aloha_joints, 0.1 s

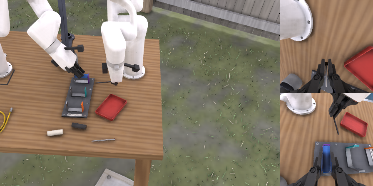R joints -10 -19 99 149 157 13 -149, 145 72 891, 18 63 -75, 98 -8 17, 19. L joints -4 -44 36 176 36 63 95, 192 239 886, -27 -3 -96, 96 11 -27, 8. Camera 1184 257 1816, -70 7 -71, 5 100 5
[-0.067, -0.766, 0.635, 3.065, 0.628, 1.105, 1.661, 0.09, -0.182, -0.336, 1.721, 2.596, 2.736, 0.219, -2.605, 0.21]

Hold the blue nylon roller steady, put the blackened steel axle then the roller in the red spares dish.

[-0.045, -0.753, 0.609, 3.082, 0.642, 1.000, 1.816, 0.01, -0.182, -0.336, 1.721, 2.596, 2.736, 0.219, -2.605, 0.00]
